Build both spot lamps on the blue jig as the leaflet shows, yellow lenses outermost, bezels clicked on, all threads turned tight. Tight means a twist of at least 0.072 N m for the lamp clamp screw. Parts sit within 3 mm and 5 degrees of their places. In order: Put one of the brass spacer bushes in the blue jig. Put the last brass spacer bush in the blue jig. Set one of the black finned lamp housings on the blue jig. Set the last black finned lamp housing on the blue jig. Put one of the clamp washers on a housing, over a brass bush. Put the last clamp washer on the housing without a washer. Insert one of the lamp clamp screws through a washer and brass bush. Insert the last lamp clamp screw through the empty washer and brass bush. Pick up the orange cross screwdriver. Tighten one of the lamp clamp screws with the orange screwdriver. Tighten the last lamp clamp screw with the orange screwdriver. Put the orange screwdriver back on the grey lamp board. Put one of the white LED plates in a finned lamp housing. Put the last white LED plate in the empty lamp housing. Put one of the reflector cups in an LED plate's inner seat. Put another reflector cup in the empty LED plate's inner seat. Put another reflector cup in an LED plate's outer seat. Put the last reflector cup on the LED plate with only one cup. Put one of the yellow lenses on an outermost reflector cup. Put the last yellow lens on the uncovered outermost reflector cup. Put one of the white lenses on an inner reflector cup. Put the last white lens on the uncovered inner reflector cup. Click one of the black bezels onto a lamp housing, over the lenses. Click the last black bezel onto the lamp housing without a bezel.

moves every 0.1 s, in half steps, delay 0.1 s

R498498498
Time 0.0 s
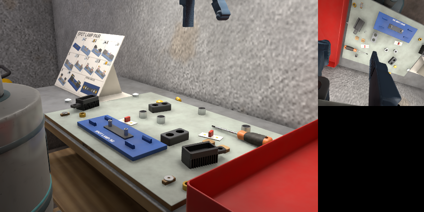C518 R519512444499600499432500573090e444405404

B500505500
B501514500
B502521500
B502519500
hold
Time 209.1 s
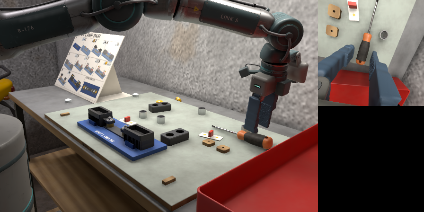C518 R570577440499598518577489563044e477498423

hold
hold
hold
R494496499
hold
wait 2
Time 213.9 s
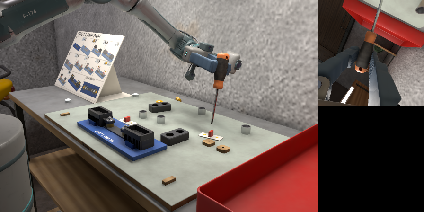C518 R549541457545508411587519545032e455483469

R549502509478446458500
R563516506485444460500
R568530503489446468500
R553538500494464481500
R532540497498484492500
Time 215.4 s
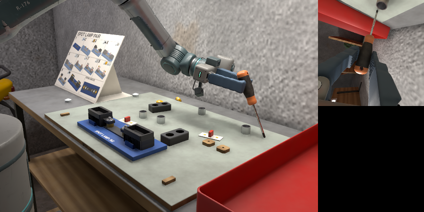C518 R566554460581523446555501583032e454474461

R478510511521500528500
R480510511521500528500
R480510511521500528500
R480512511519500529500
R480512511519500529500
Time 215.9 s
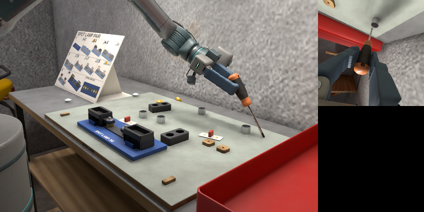C518 R561557464571552452555501583031e450466457

R482512510521500530500
R482512510521500530500
R482512510519500529500
R487506507515500521500
R493502504511500514500
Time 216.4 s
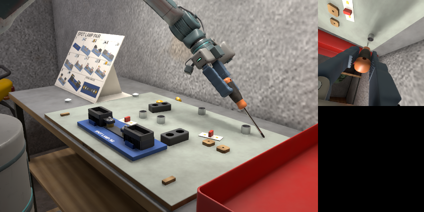C518 R557561466555575462555501583031e449463453

hold
R498498498503500503490
hold
hold
hold
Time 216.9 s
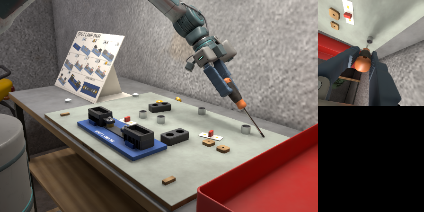C518 R556561467551578465555501583031e449462452

R496496499
R496486499
R498478498
R498480500
hold
hold
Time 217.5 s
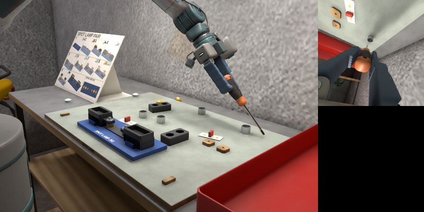C518 R556559466551579465555501583031e449461451

hold
R498496498500500498500
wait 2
R496496501
R496494501
R496486501
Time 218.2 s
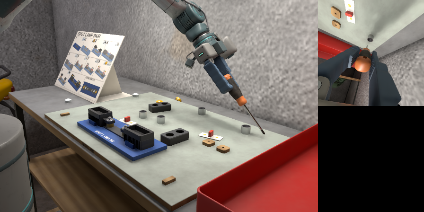C518 R556559466551579465555501583031e448461451

R494474499498498500500
R484454493497496503500
R473440488494490508500
R455438481484472520500
R442444478472456531500
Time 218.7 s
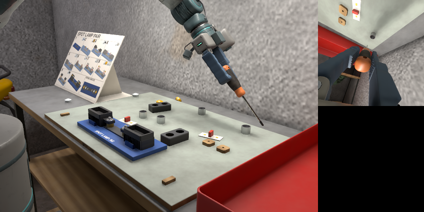C518 R554550465551579465552504585031e444456449

R439454477469448536500
R442464478470444540500
R443472476472442541500
R442474478474440541500
R444476478476438538500
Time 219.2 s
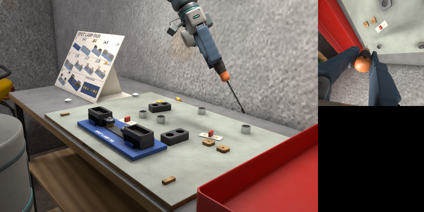C518 R539539459540585466499537593031e434445442

R444480480478436538500
R446482479482436537500
R446482479484436536500
R446484479486434536500
R447486481489432533500
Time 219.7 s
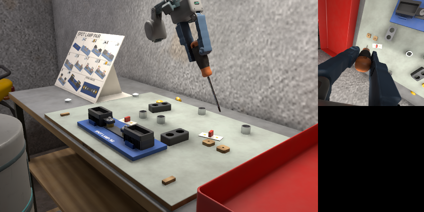C518 R524534453528591471435540564031e425438436

R446486479491432531500
R446486479492432530500
R449488481494430530500
R449490481496430528500
R447490481497428525500
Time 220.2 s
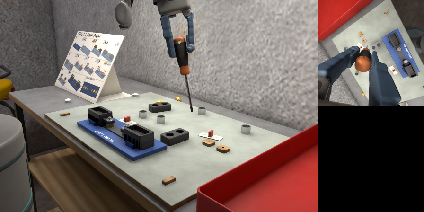C518 R510531448516596479402518505031e417433430

R447490481501428522500
R447492481502428520500
R447494481504428520500
R447496481506428517500
R447498481507428515500
